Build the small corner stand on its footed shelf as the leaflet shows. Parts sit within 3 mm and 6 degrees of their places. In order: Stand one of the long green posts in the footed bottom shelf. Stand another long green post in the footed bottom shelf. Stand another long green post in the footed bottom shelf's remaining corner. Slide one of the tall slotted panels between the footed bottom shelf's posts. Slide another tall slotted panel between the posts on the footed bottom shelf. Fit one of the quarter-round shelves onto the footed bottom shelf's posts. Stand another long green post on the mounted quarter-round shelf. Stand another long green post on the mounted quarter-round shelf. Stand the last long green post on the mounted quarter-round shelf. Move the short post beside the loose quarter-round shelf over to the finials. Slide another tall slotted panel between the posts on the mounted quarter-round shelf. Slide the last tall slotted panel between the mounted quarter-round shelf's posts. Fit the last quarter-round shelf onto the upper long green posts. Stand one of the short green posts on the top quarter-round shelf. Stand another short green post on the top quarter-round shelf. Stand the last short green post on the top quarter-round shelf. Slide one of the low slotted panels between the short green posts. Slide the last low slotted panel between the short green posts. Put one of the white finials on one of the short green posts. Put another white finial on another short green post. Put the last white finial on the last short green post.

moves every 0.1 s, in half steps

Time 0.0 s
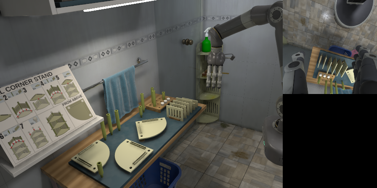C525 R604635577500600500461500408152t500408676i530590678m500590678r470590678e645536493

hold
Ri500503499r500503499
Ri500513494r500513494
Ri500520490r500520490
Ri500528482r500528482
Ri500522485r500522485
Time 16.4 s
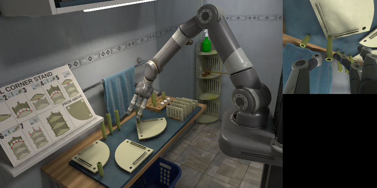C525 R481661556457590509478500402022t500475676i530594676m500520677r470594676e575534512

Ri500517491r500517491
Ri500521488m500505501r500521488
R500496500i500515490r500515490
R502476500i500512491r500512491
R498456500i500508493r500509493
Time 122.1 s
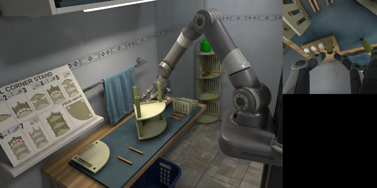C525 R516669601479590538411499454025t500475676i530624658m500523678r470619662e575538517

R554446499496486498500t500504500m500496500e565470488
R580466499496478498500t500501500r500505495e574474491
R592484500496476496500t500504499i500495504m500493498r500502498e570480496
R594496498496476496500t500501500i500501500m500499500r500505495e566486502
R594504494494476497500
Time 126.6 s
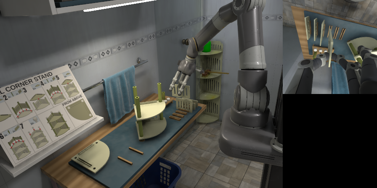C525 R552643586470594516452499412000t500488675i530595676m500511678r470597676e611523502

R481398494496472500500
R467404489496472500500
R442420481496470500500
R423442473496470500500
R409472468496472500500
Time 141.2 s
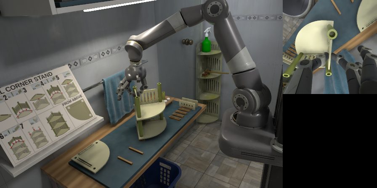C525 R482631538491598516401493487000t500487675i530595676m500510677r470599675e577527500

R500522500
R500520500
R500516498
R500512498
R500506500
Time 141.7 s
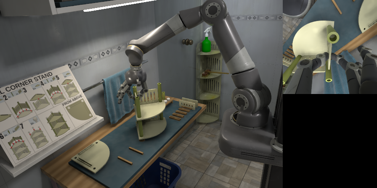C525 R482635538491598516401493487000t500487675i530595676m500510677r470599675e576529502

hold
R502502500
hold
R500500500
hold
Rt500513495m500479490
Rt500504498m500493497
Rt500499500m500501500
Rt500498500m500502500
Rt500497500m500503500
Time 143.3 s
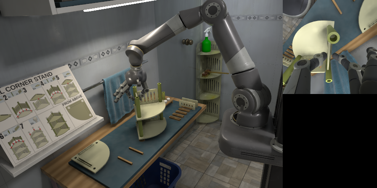C525 R482636538491598516401493487014t500480675i530617663m500518678r470617663e576529502

Rt500500501i500507494r500503497
hold
Ri500505496
Rr500505496
Rr500506495
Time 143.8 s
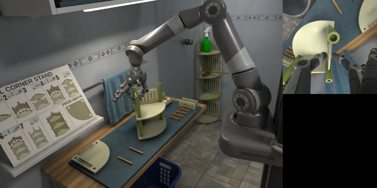C525 R482635538491598516401493487015t500480676i530624658m500518678r470615665e576529502

R500492500i500501499
R500478500r500505496
R500468500r500505496
R502468500r500505496
R500478500r500505496
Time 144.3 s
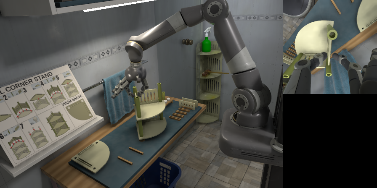C525 R482631538490598516401492487015t500480676i530625657m500518678r470621661e577527500

hold
hold
R500500500
Rt500495502i500498502m500505502r500498501
Rt500481505i500489508m500522505r500490508
Rt500454507i500481514m500542507r500479515
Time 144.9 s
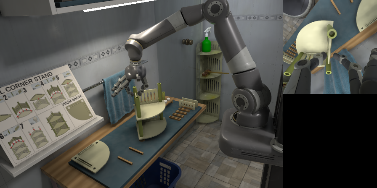C525 R482629538491598516401493487026t500475678i530622659m500524680r470621660e578527500

Rt500437500i500472517m500551502r500474516
Rt500444495i500476514m500544497r500475514
Rt500467493m500531494
Rt500483494m500521495
Rt500492496i500497501m500512496
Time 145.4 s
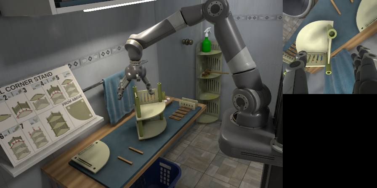C525 R482629538491598516401493487150t500411678i530592678m500585680r470592678e578527500

Rt500497498i500498500m500504498r500498500
R499498492t500507499i500490500m500492499r500490500
R498496478500498500500t500511500i500488500m500489500r500488500
R495500464500496498500t500511500i500489500m500489500r500489500
R492508453500496496500t500509499i500490499m500489499r500489499e494500497
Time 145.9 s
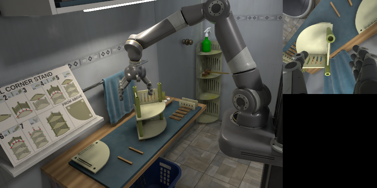C525 R482628535491598516401493486139t500417677i530580679m500580679r470580679e577526498

R491518447500494496500t500507499i500490499m500489499r500489499
R493522446499490494500t500506500i500490500m500489500r500489500
R493524442497488494500t500506500i500489500m500488500r500488500
R491524443497488492500t500507500i500488500m500487500r500487500
R491526445499488492500t500508500i500489500m500488500r500488500
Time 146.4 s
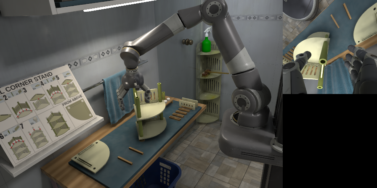C525 R480633520494599514403497478112t500427676i530564678m500562678r470563678e573527497

R491526445499488492500t500509499i500488500m500488500r500488500
R493526444499486492500t500509499i500488500m500488500r500488500
R493526446499486492500t500510500i500488500m500488500r500488500
R491526445497488494500t500511500i500488500m500488500r500488500
R487526445499488494500t500511500i500488500m500488500r500488500
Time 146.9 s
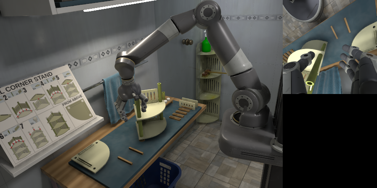C525 R477641503500599513407505465079t500441676i530545678m500543678r470543678e566530496

R485528447499486492500t500511500i500488500m500488500r500488500
R481528447499486492500t500512500i500488500m500489500r500489500
R479528450499488492500t500512500i500495500m500495500r500495500e460526502
R479528450501488494500t500512500i500495500m500496500r500496500e458528500
R475528450501486494500t500512500i500497500
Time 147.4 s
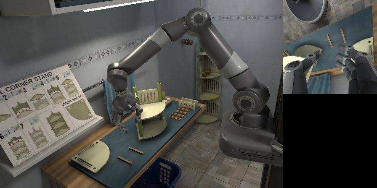C525 R472649489506599514412512453050t500457676i530532678m500530678r470530678e555537496

R474528452501486494500t500512500i500497500
R472530454501488492500t500502500i500497500m500498500r500498500
R468530455501488492500t500507498i500494499m500495499r500495499
R464530457501486494500t500503500i500499500m500499500r500499500
R464528459501486494500t500509498i500497499m500497499r500497499
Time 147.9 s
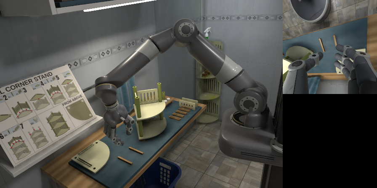C525 R464657476512598516420519443035t500467675i530526678m500526678r470526678e541546491

R462528461501486494500t500502500i500502500m500503500r500502500
R460530461501488494500i500502500
R459530464503488494500t500498501m500503501r500503501
R459528464503488494500
R459528466503486494500
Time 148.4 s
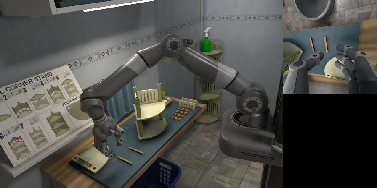C525 R453665466517597520429526434036t500469675i530528678m500529678r470528678e527559483

R457530466501486494500
R457530466504488496500
R459532466504488496500
R461532467504488496500
R461534469502490496500
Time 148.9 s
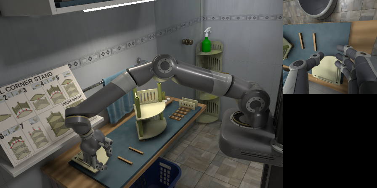C525 R441674457520595524439532427036t500469676i530528678m500529678r470529678e516576470

R465532473502494498500
R472530478502496500500
R483522487
R491514495
R496506498
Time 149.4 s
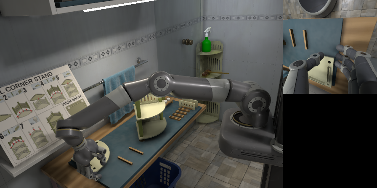C525 R435681452521594526442533426036t500469676i530528678m500529678r470529678e512589461

hold
hold
hold
R491512507
R483524514
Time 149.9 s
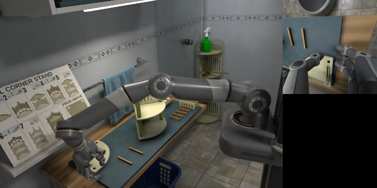C525 R433683453520594526442533425036t500469676i530528678m500529678r470529678e511590461

R483532516
R491528515
R508520517500494500500
R522510522500490500500e510460539
R528500522500484502500e512446547
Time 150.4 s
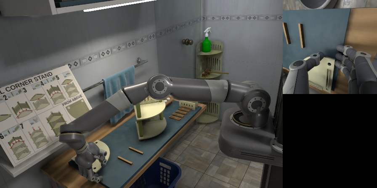C525 R435688458519594527446533423036t500469676i530528678m500529678r470529678e511592464

R530496519500478502500
R530498517500476500500
R530498517500478500500
R530500521500478500500
R528500524500476498500
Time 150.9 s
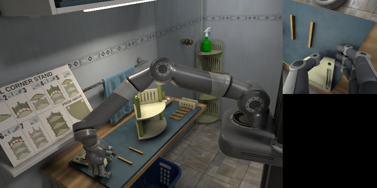C525 R442688463512594531462533413036t500469676i530528678m500529678r470529678e515579474

R526500524500476498500
R524498524500478500500
R524498526500478500500
R520500522498480500500
R511502511498488500500
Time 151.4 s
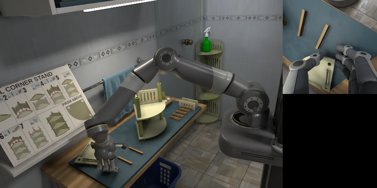C525 R448688470505595532483533407036t500469676i530528678m500529678r470529678e520570481

R502500500
hold
hold
hold
R482500502500502500500
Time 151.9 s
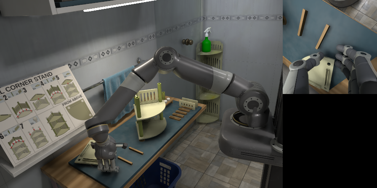C525 R448688469505595532484533407036t500469676i530528678m500529678r470529678e521570481

R464500505500504500500
R456500506500504498500
R456500506502504500500e479540486
R456500506502506502500
R456502506500506500500t500503500i500498500m500497500r500497500
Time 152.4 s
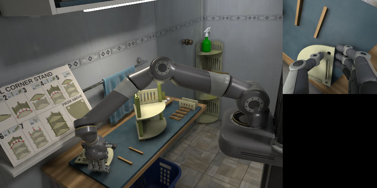C525 R436688471507594532479533408036t500469676i530528678m500529678r470529678e516579478

R458502506500504500500t500505499m500497499r500497499
R462504505t500503500m500498500r500497500
R478504504500502502500t500505499i500498500m500497499r500497499
Rt500510497i500495499m500494499r500494499
R500500500t500500501i500500501m500500501r500500501
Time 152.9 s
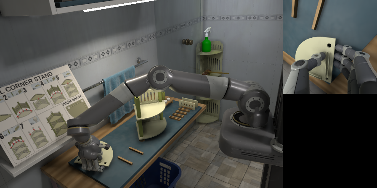C525 R430689472508594532477533408025t500475675i530524677m500524677r470524677e513587474

Rt500497501i500497501m500498501r500498501
Rt500501500i500499500m500499500r500499500
Rt500510497i500495498m500495498r500495498
Rt500519494i500491497m500491497r500491497
R502500500t500520493i500490497m500490497r500491497
R511492491i500490497m500490497r500491497
R524482482i500490497m500489497r500490497
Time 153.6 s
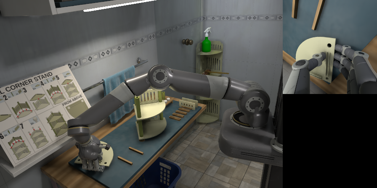C525 R431688471508594532477533408022t500477675i530523678m500522678r470522677e513585474

R532478475
R536478475i500490497
R534480473
R532480475
R521486484
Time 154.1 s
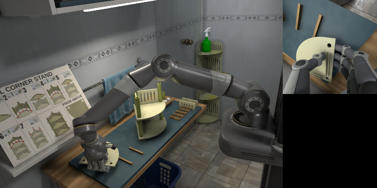C525 R440683464507595532477533408022t500477675i530523678m500522678r470522677e517574475

hold
hold
hold
R511470491502502500500
R522440482502504500500e518462502
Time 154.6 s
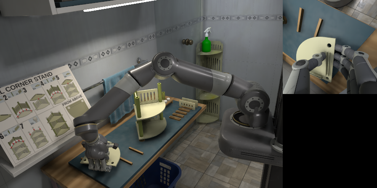C525 R442681463508594532477533408022t500477675i530522678m500522678r470522677e518572475

R532418475500510500500e526448500
R536410475500516500500e531442491
R538406475502522500500e533444487
R542406474502526500500
R548408480502526498500
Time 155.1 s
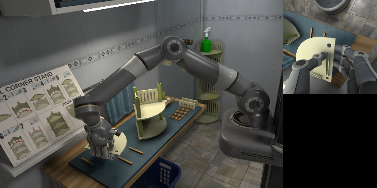C525 R450659456511595531464533412022t500477675i530522678m500522678r470522677e527556473

R555410485502526498500
R564418492502528498500
R572424502500528498500
R579434513500528498500
R586442520502528498500e570442518
